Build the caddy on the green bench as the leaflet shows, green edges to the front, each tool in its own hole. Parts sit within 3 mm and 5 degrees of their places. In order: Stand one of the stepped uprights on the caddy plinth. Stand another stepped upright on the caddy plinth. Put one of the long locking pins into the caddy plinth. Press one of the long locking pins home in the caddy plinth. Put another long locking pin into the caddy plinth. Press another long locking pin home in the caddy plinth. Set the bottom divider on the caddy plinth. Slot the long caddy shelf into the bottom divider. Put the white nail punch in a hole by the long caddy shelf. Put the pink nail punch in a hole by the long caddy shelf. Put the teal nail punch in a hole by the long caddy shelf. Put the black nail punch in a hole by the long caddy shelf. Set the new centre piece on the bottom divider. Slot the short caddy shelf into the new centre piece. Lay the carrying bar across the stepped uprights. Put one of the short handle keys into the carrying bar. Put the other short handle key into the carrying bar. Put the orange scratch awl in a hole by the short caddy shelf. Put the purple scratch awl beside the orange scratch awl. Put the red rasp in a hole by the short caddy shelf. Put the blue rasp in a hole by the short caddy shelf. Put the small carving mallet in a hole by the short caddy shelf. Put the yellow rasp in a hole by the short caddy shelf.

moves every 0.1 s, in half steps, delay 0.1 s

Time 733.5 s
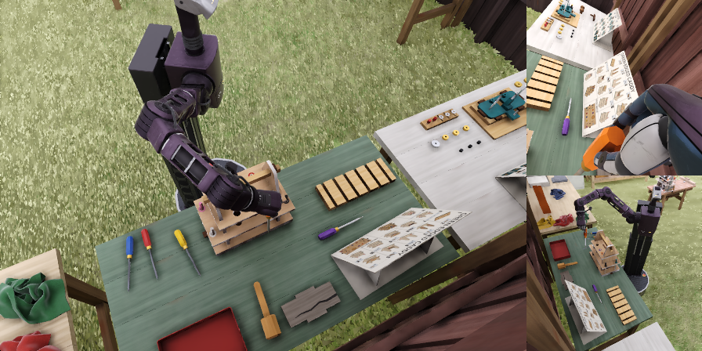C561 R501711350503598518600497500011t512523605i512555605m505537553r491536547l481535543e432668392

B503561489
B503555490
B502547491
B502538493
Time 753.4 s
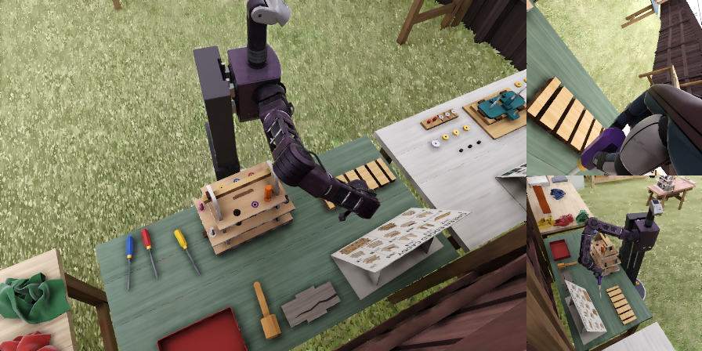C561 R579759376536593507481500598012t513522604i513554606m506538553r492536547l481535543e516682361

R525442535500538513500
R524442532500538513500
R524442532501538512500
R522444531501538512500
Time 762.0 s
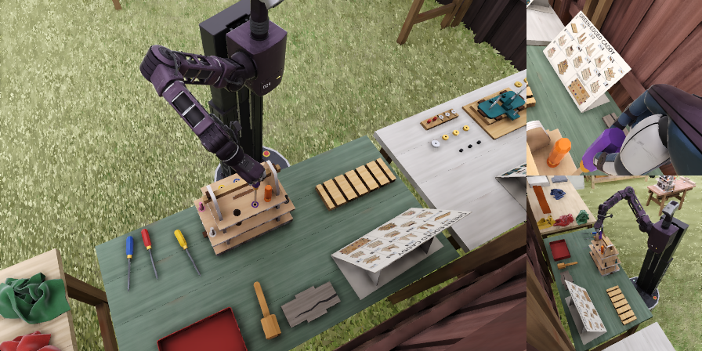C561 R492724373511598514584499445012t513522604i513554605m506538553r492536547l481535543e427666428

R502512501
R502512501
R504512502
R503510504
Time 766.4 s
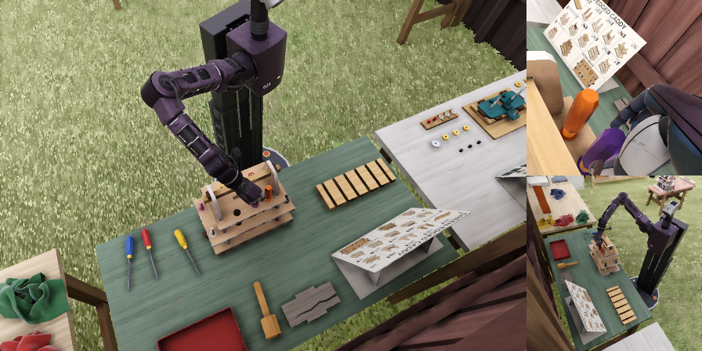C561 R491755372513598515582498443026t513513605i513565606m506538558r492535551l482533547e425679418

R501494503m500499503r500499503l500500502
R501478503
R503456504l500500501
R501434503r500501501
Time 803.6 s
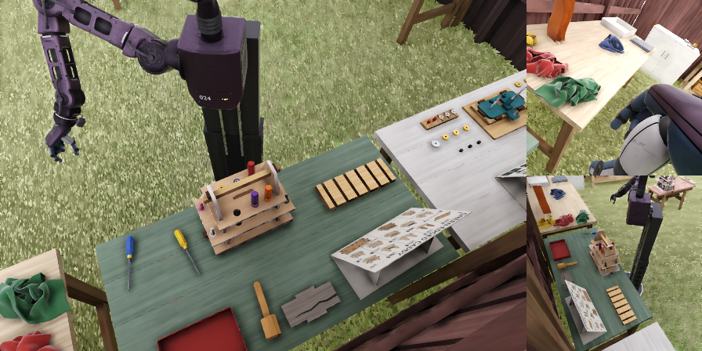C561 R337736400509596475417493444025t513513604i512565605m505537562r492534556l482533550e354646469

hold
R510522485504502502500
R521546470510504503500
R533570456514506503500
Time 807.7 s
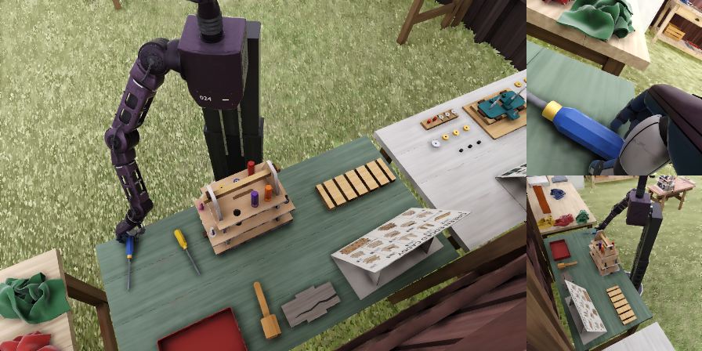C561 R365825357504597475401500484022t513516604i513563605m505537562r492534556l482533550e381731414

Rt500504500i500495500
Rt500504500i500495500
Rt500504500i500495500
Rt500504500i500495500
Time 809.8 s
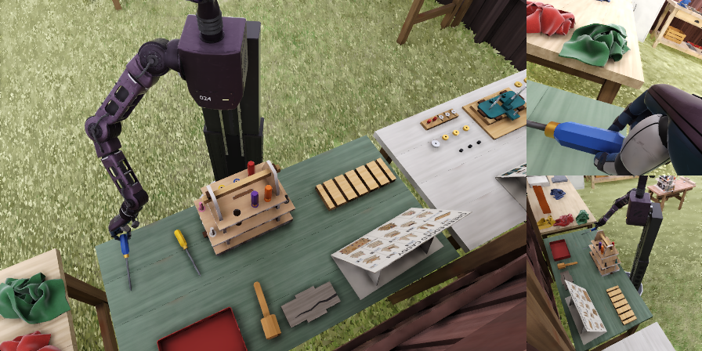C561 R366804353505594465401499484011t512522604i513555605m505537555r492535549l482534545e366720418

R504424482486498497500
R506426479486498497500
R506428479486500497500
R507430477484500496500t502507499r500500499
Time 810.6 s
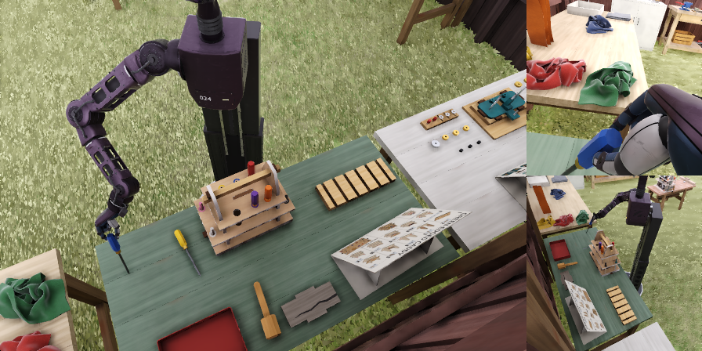C561 R368774343509583444401500484012t513522605i513555605m505537555r492535549l482534545e357709422

R506458483487500498500
R504478491
hold
hold
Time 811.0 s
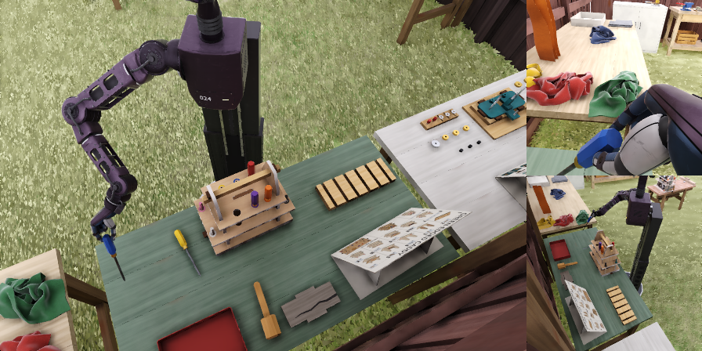C561 R368770341509580441401500484012t513522605i513555605m505537555r492535549l482534545e356707422

hold
hold
hold
hold
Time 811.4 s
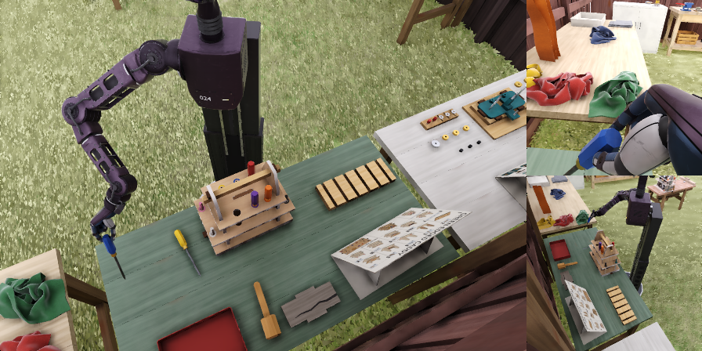C561 R368770341509580441401500484012t513522605i513555605m505537555r492535549l482534545e356707422

R503500504
hold
hold
hold
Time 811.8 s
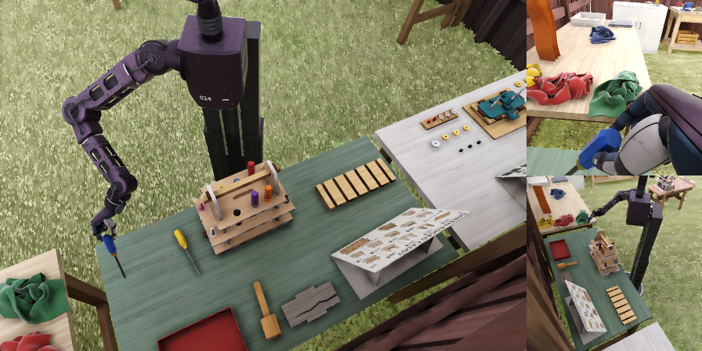C561 R368771341509580441401500484012t513522605i513555605m505537555r492535549l482534545e356707422

R506470487500490500500t500510498i501491498
R513438475502482501500t501512497i502488497m500501499l500500499
R516410463504472502500t501513497m500501498r500501499
R520398461506468501500l500501499
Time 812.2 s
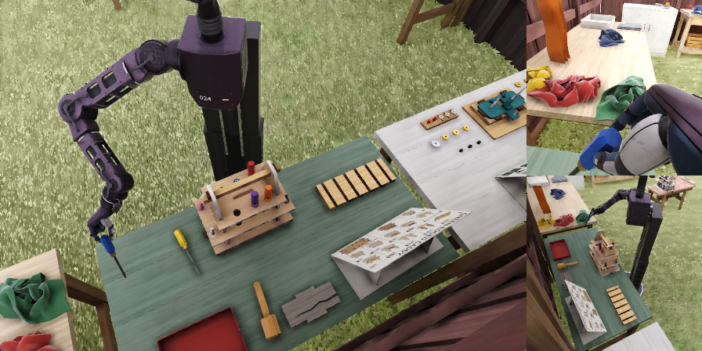C561 R370758336517581444404499471011t513522605i513555606m505538554r492536548l482534544e354702422

R522388460506464501500r500501499l500501499
R523386462505464503500e484444492
R523384462505464503500e487444491
R522386464505464503500
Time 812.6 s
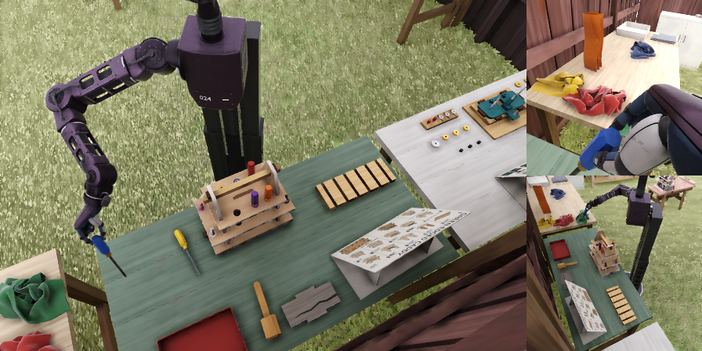C561 R374739329527584452413500451011t513522605i513555606m505538553r492536547l482535543e351692420

R521384466504462504500
R522386469504462504500
R523382471504462504500
R524384474504462504500
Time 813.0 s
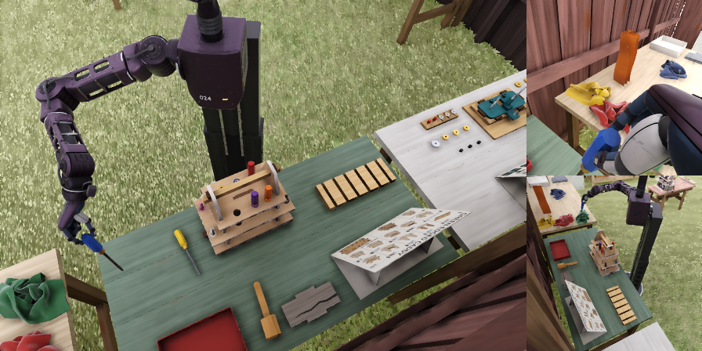C561 R379713322536586465431500428011t513522605i513555606m505538553r492536547l482535543e350684417

R521382475504462504500
R522386478503462504500
R520400483502468505500e512464468
R515422487500474504500e510468476
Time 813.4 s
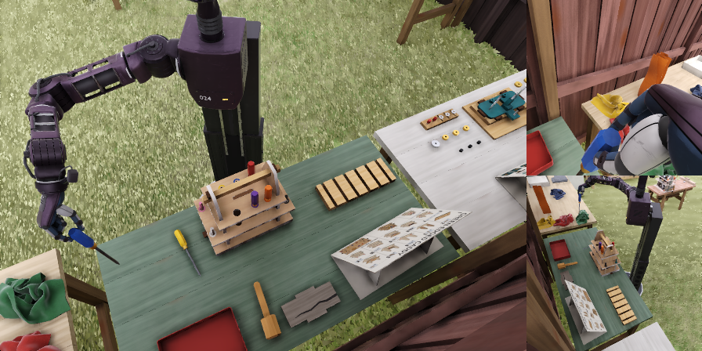C561 R382694318540588475448500415011t513522605i513555606m505538553r492536547l482535543e353677410

R510454494501486503500
R505482498500494500500
hold
hold
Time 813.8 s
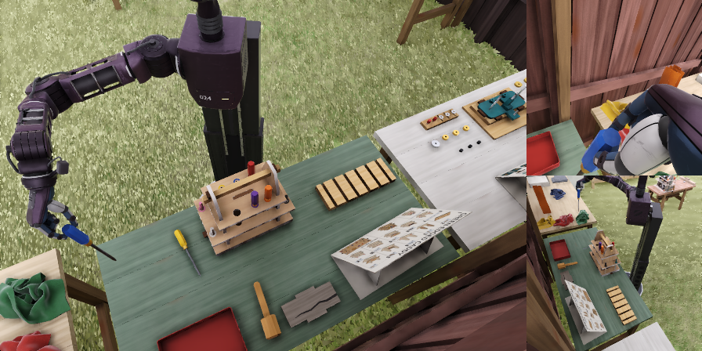C561 R383688317541588478454500411011t513522605i513555606m505538553r492536547l482535543e354674407

R503498504
B498499504
B491495514
B481489528
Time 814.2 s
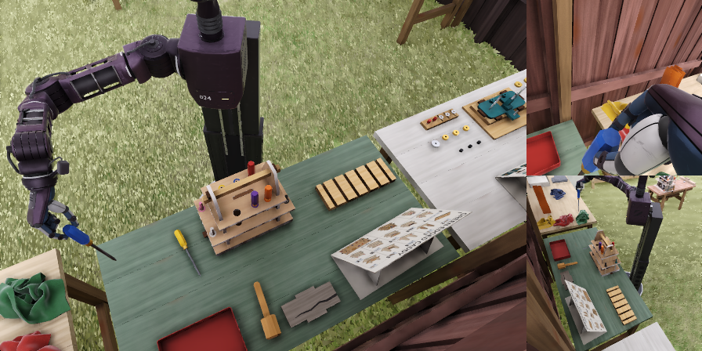C561 R385689317542589479455500411011t513522605i513555606m505538553r492536547l482535543e354674407

B472483542
B465477554
Rt502512496 B459473564
B456471570
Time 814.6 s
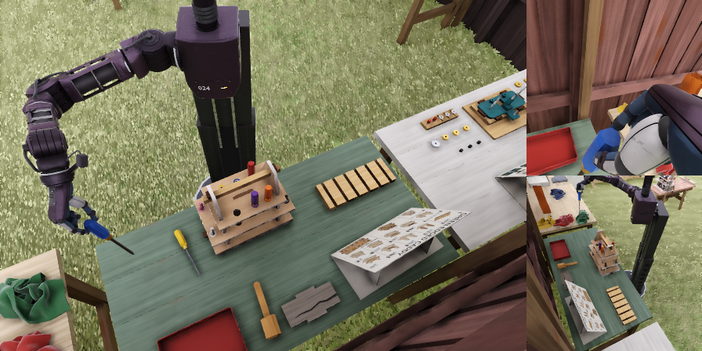C561 R399688322544588485469499405011t513523605i513555606m505538553r492536547l482535543e354674406

B455470572
B455470572
B458472567
B463475559
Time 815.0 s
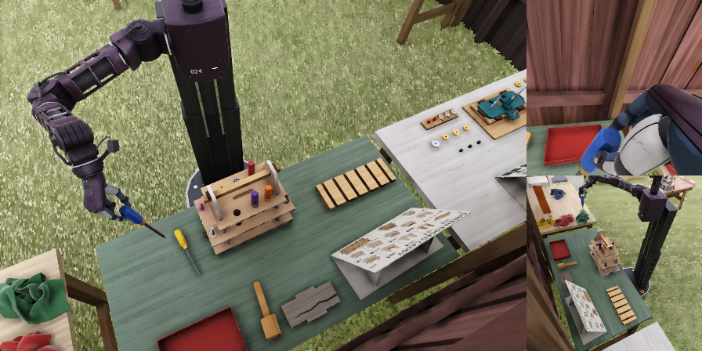C561 R419688333547588496492499400011t514523604i513555606m505538553r492536547l482535543e356674404

B468479550
B476485537
B486492522
B494497510
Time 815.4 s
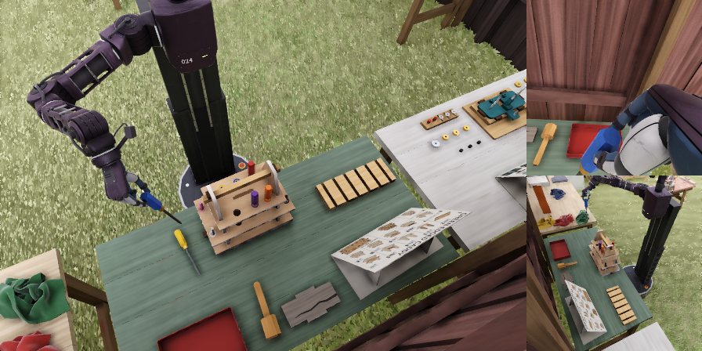C561 R426688339547588500502499400011t514523604i513555606m505538553r492536547l482535543e357674402

B492500511
B483500523
B471499538
B461498551
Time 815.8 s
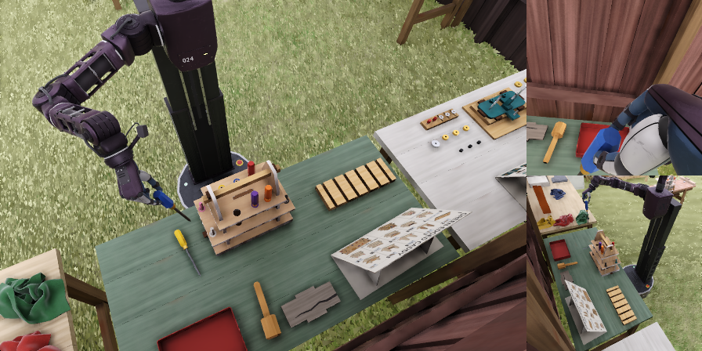C561 R437689345546588505511500401011t514523604i513555606m505538553r492536547l482535543e361674404

B453497562
B448496569
B446496572
B446496572
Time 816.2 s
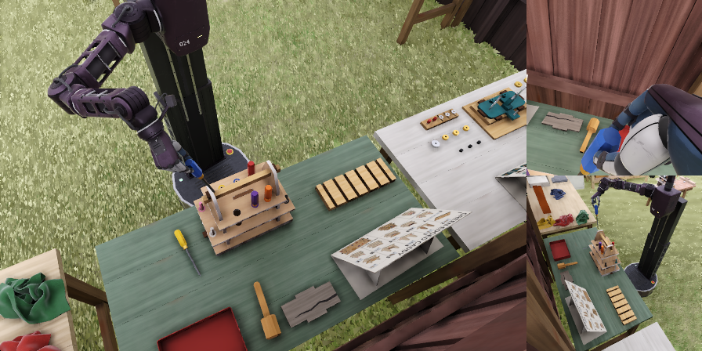C561 R454688368545588513528499404011t514523604i513555606m505538553r492536547l482535543e370674411

B449496569
B454496561
B461497552
B470499540
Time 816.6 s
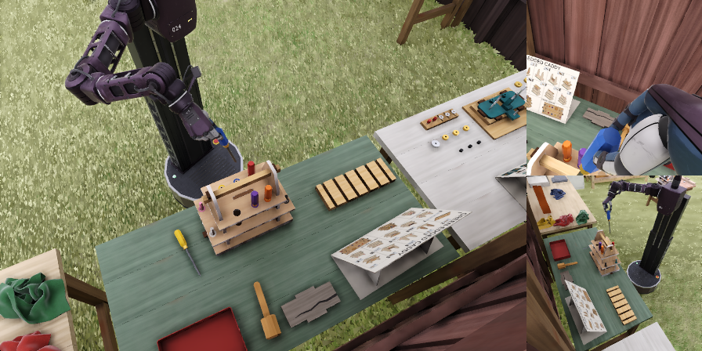C561 R468688392542588521546499411011t514523604i513555606m505538553r492536547l482535543e378674419

B482500525
B492500511
hold
hold
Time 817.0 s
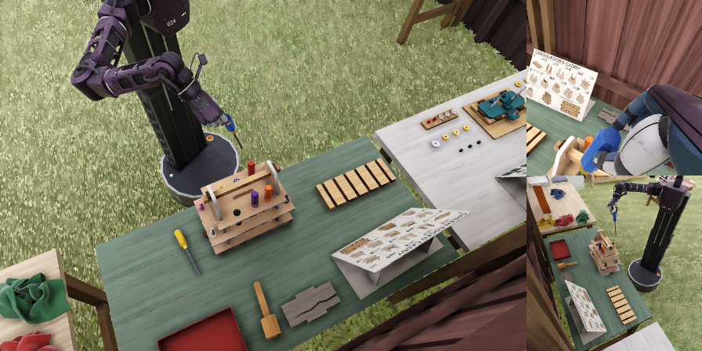C561 R471688398541588523550499413011t514523604i513555606m505538553r492536547l482535543e380674421

hold
hold
hold
R495506497496494504500
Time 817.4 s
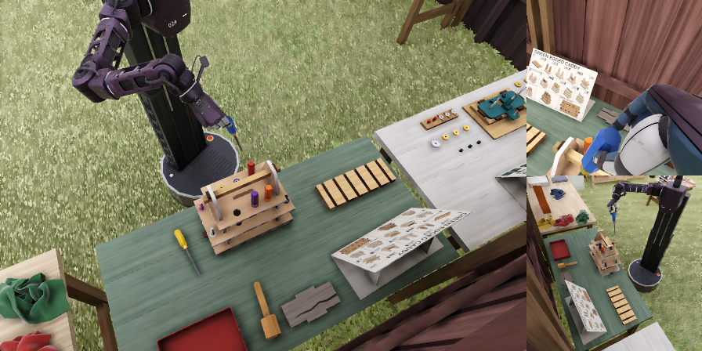C561 R471688398541588523550500413011t514523604i513555606m505538553r492536547l482535543e379674421

R495520488494486508500
R493536483491478513500
R493546483488474514500
R496550489486470515500
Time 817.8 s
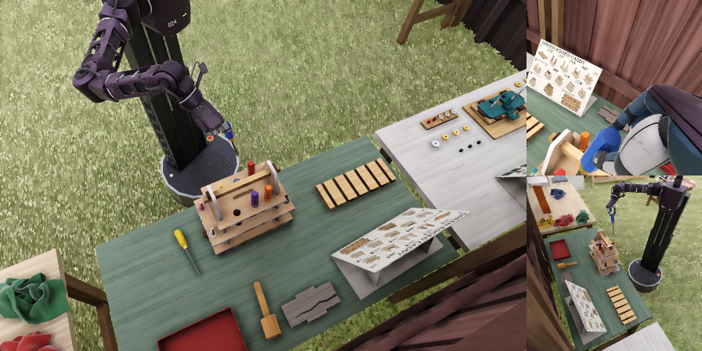C561 R469696394529593522563499422011t514523604i513555606m505538553r492536547l482535543e380676421

R504548497486470515500
R511544505486470515500
R514544512484472514500
R505554512486476511500
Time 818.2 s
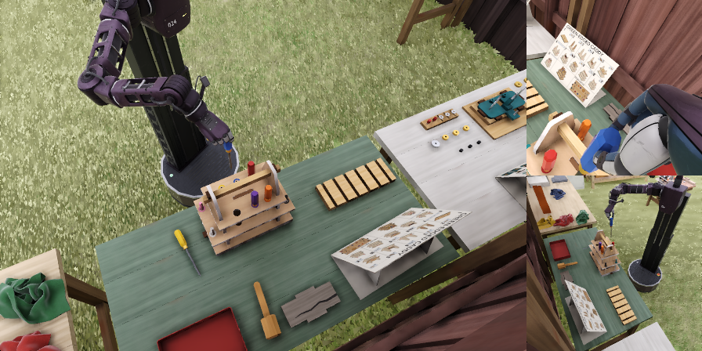C561 R471706394515597517577499437011t514523604i513555606m505538553r492536547l482535543e383678421

R494564508488482510500
R492566498
R499556493
R504534496498500499500
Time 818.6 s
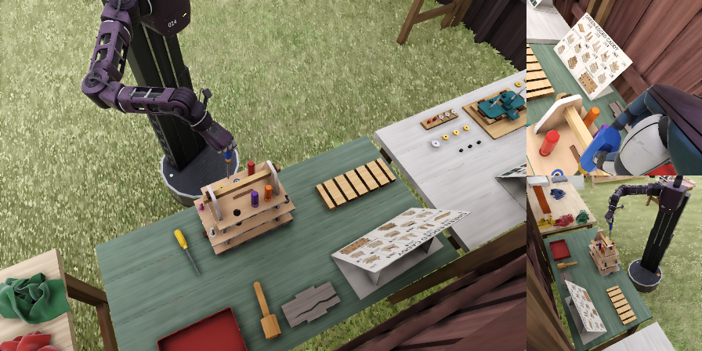C561 R470717394511598514581499442011t514523604i513555606m505538553r492536547l482535543e383683422

R503512499
hold
hold
hold
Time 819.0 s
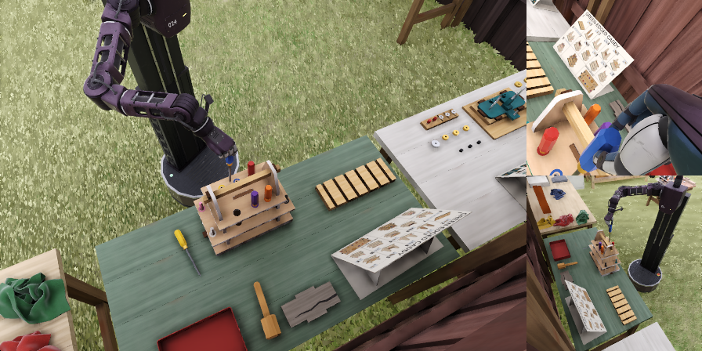C561 R471719393511598513581499442011t514523604i513555606m505538553r492536547l482535543e383683422

hold
R501496503
R500494504
hold
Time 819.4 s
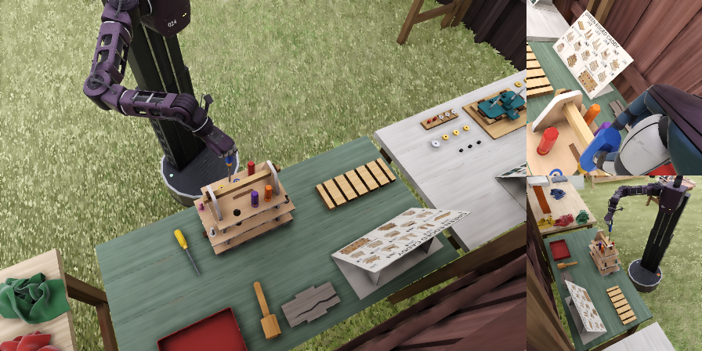C561 R471719393511598513581499441011t514523604i513555606m505538553r492536547l482535543e383683422

hold
hold
R510502507t501511498i501487496
R523504512
R531506513
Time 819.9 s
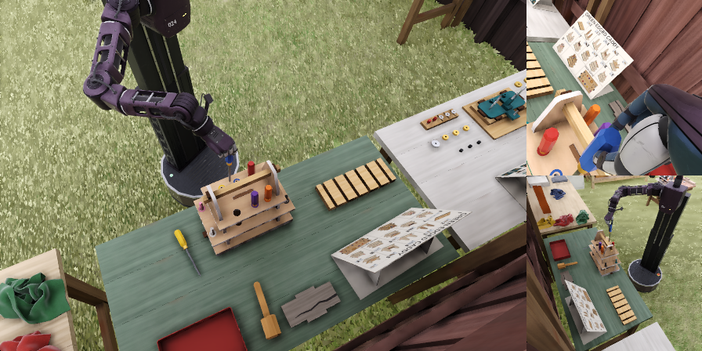C561 R472719394511598513581499441011t514522605i512555605m505538553r492536547l482535543e385684422

R530504515
R519502512
hold
hold
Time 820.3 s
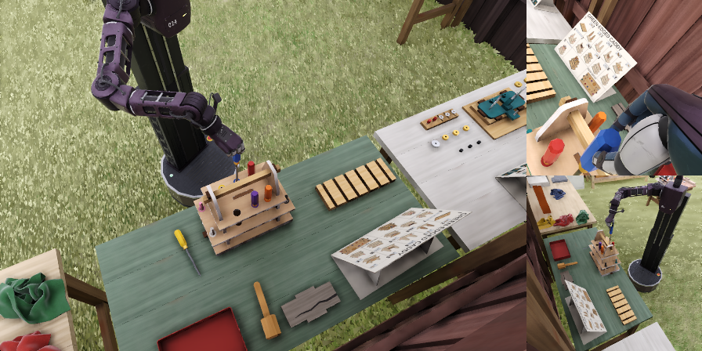C561 R477720395511598513581499441012t514522605i513555605m505538553r492536547l482535543e388684422

hold
hold
R501500503
hold
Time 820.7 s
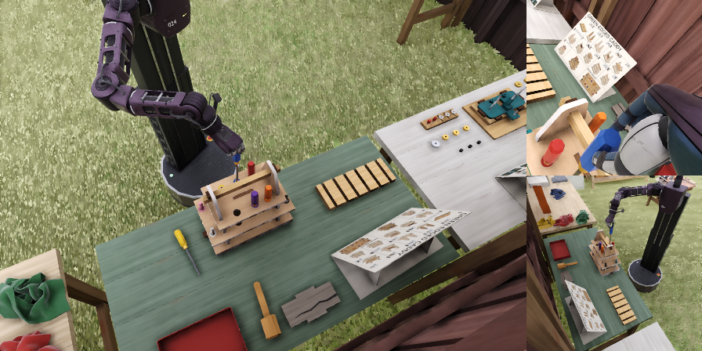C561 R476720395511598513581499441012t514522605i513555605m505538553r492536547l482535543e388684422

R500500504
hold
hold
hold
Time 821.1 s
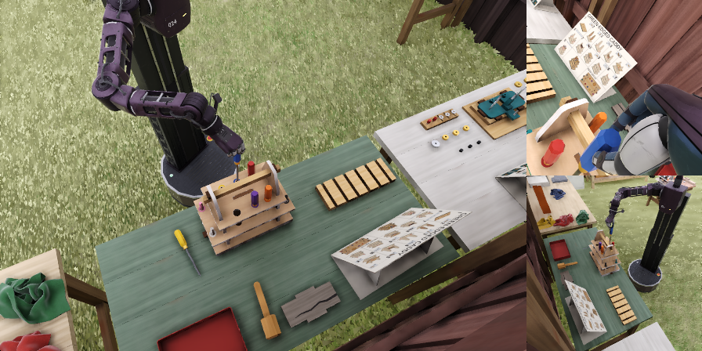C561 R477720395511598513581499441012t514522605i513555605m505538553r492536547l482535543e388685422

R499498506
R496500507
R496504509t500512497
R496508507
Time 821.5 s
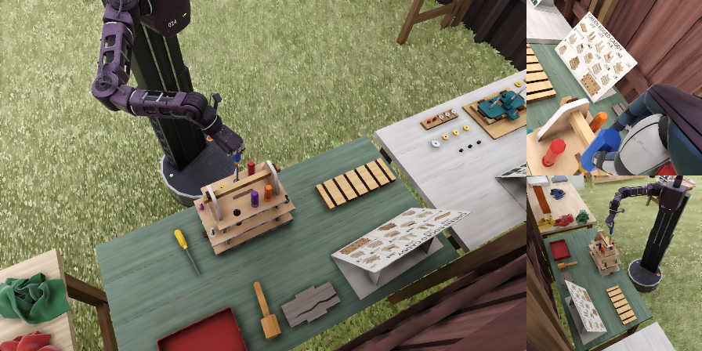C561 R476721396511598513581499441011t514522605i513555605m505538553r492536547l482535543e388685422

R497510505e494494499
R498510504e498498499
R501508503e500502500
R500510504
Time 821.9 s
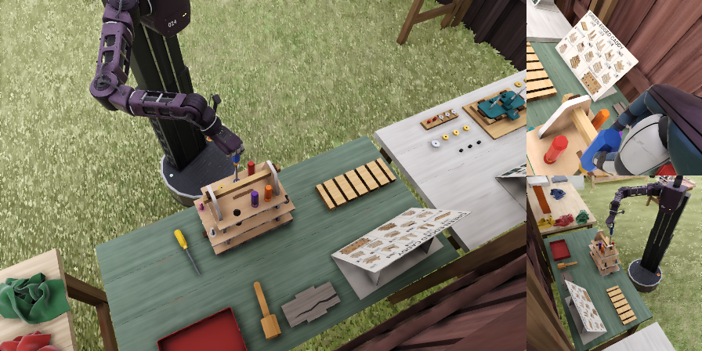C561 R476723396511598513581499441011t513522605i513555605m505538553r492536547l482535543e387685422

R500510504
R498510504
R500510504
R500510504
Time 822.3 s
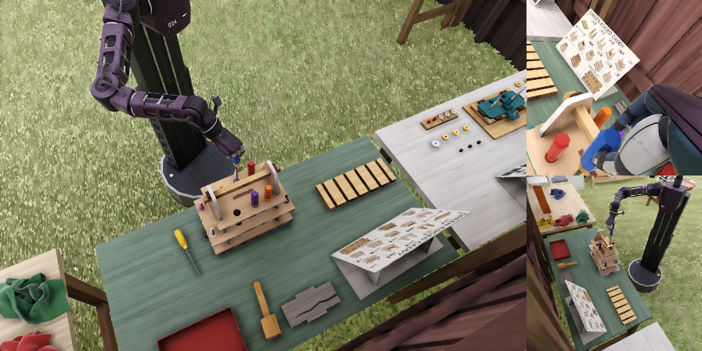C561 R476725396511598513581499441011t513522605i512555605m505538553r492536547l482535543e387686422

hold
R499502502
hold
hold
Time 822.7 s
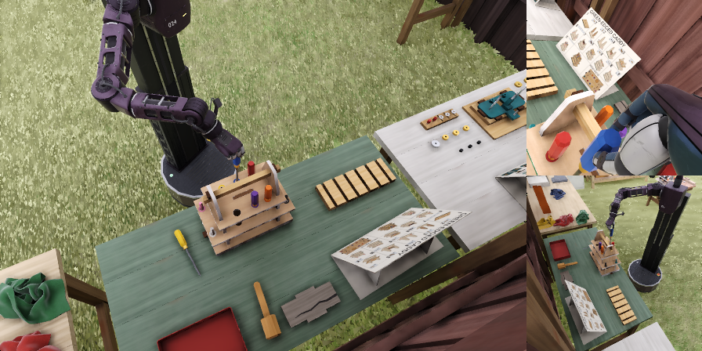C561 R476727396511598513581499441011t513522605i512555605m505538553r492536547l482535543e387686422

hold
R494518499502498496500
R488538496504496496500
R487552494505496494500
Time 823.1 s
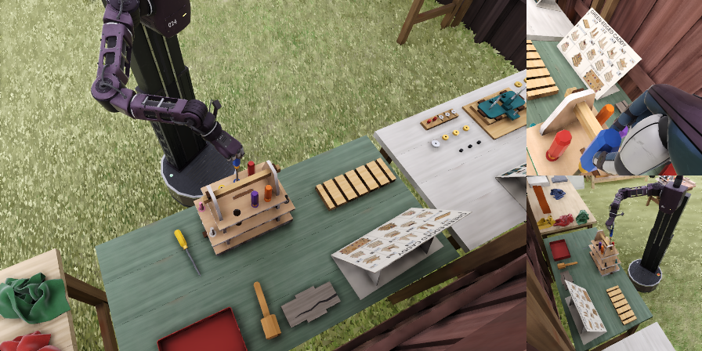C561 R475731395512598515582498442011t513522605i513555605m505538553r492536547l482535543e386688423

R491556496504496496500
R494558499
R498558504
R500552504
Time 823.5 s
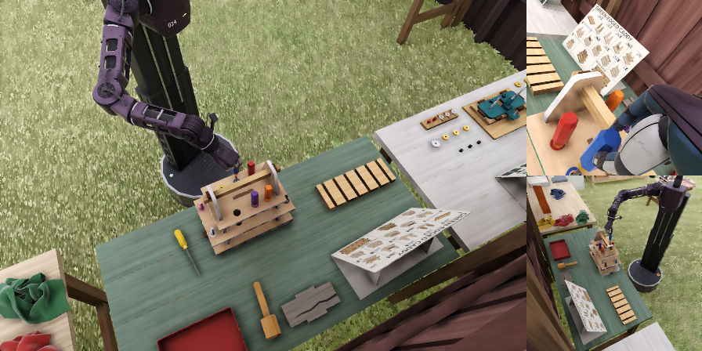C561 R474742395514597517583498444011t513522605i512555605m505538553r492536547l482535543e386693424

R501546503
R501542503
R498538504
R498528504
